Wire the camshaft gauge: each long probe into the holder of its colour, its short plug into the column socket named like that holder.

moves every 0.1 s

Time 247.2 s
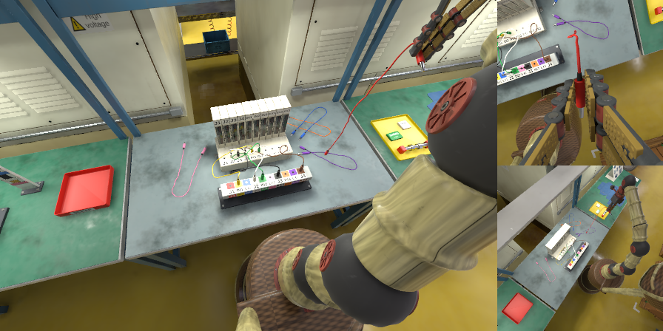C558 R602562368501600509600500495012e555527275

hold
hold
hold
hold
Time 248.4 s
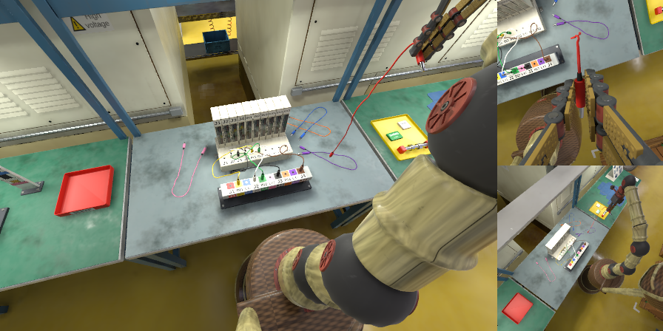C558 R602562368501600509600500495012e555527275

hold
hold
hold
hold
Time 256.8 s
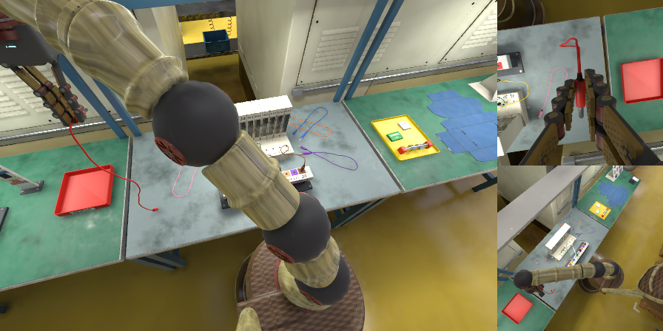C558 R402584336498598481401495484012e489548295

R501525500497482499500
R505533502496481498500
R510538504496480498500
R516542507495478497500
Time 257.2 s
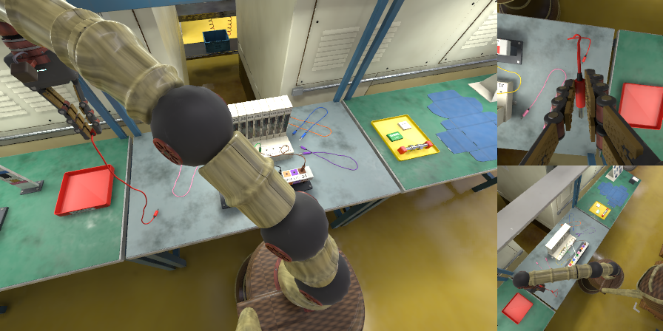C558 R404599338507597476410496457012e487551297

R523545508494476496500
R531546511493475494500
R538546514493474493500
R544545516493472491500
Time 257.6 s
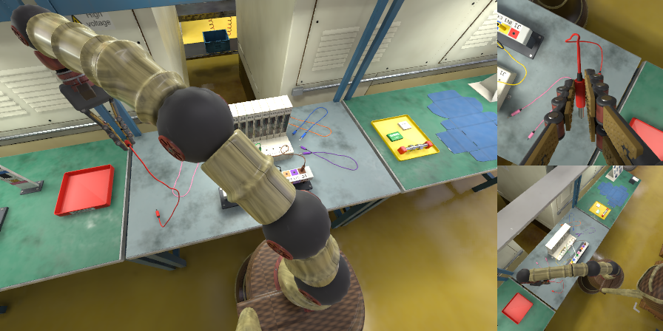C558 R416618343524593472430497429012e486555301

R548544516493471489500
R550542513494471488500
R553540511494472486500
R556537509495472485500
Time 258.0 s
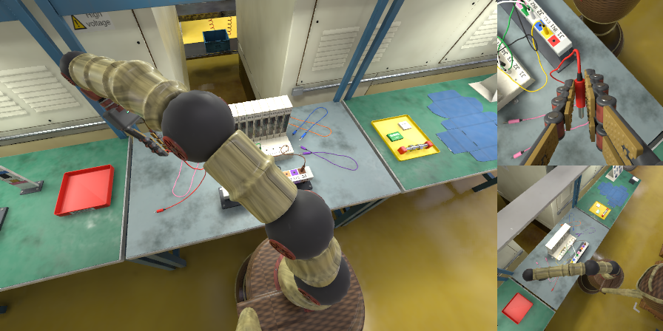C558 R436636349549584478462498407012e486558303

R557534510496472484500
R558532512498471483500
R558531513500471481500
R557531512502471480500
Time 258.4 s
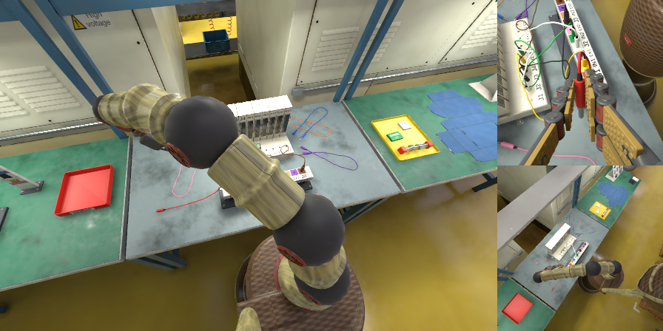C558 R459650354573569499500499400012e488558300

R552528509503473481500
R534517505502482488500
R514505502501492495500
hold
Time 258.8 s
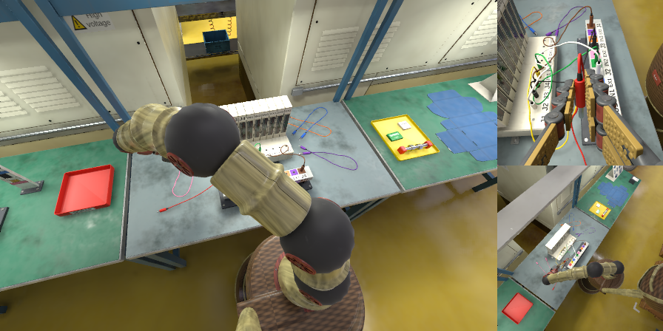C558 R471657356580557517521499402012e488558297

hold
Re506519495
hold
R502498498
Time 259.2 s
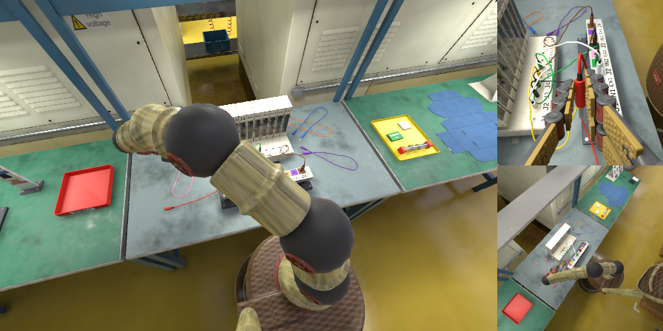C558 R470657356580557517521499402012e488558297

R504498499
hold
Re507519496
Re506519496
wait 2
